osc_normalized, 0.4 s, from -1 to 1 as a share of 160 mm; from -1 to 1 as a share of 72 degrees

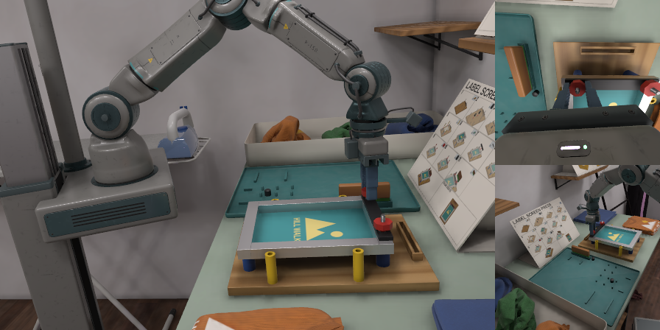R 557 -319 907, 0 0 -100, -25 -97 0, 29. Base. Camera 148 -1045 1256, 20 93 -32, 96 -25 -10

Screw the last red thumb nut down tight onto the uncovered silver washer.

[0.000, 0.002, -0.002, -0.002, 0.007, -0.422, 0.99, 0.000, 0.000, 0.000]
